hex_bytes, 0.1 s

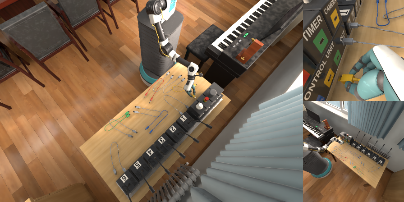R 353 1147 479, 49 72 -48, -76 9 -64, 5, tips 15 33 124, 15 61 126, 7 45 62, -10 43 56, -22 42 51. Base. Camera 1199, 0 94 35, 100 0 0

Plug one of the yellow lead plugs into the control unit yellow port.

78680A79E80381B7CAFFF800800800800800800800800800800800800800800800800800800
